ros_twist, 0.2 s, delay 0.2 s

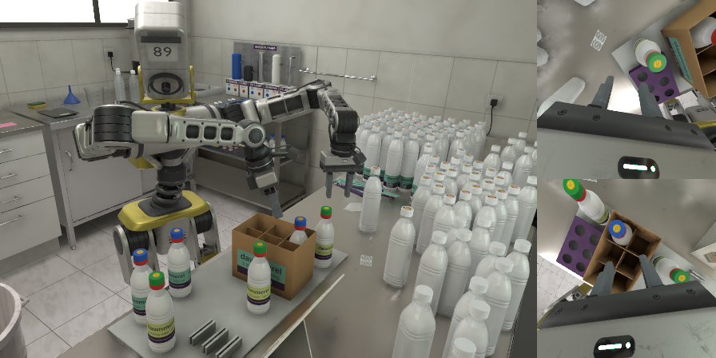R 442 91 233, 17 29 -94, 87 -49 0, 44. L 444 319 218, 0 0 -100, -50 -87 0, 44. Base. Camera 1136 -493 687, -72 58 -38, 62 79 3

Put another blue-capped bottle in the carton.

right_twist: {linear: {x: -0.098, y: -0.216, z: -0.013}, angular: {x: -0.14, y: 0.06, z: 0.00}}
right_gripper: {position: 0.044}
left_twist: {linear: {x: 0.000, y: 0.000, z: 0.000}, angular: {x: 0.00, y: 0.00, z: 0.00}}
left_gripper: {position: 0.044}
cmd_vel: {linear: {x: 0.000, y: 0.000}, angular: {z: 0.00}}
